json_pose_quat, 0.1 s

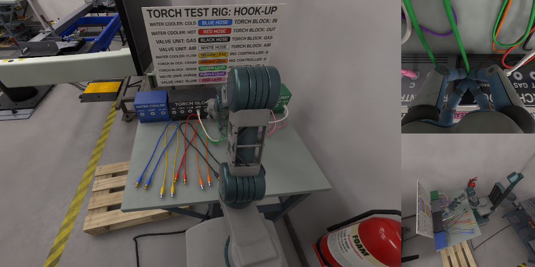R 705 11 88, 69 0 -72, 51 71 49, 7, tips 0 -18 156, 16 0 155, 0 8 151, -9 0 151. Base. Head -6 49. Camera 16 155 688, 66 -7 -75, -10 -100 0
{"arm": {"position": [0.705, 0.011, 0.088], "rotation": [0.343, 0.352, 0.859, 0.144], "gripper": 0.007, "thumb": [0.000, -0.018, 0.156], "index": [0.016, 0.000, 0.155], "middle": [0.000, 0.008, 0.151], "ring": [-0.009, 0.000, 0.151]}, "base": [0.000, 0.000, 0.000], "head": [-0.100, 0.849]}

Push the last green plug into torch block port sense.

{"arm": {"position": [0.713, 0.010, 0.088], "rotation": [0.348, 0.351, 0.857, 0.146], "gripper": 0.000, "thumb": [0.000, 0.011, 0.137], "index": [-0.023, 0.000, 0.124], "middle": [0.000, -0.020, 0.127], "ring": [0.019, 0.000, 0.128]}, "head": [-0.101, 0.849]}
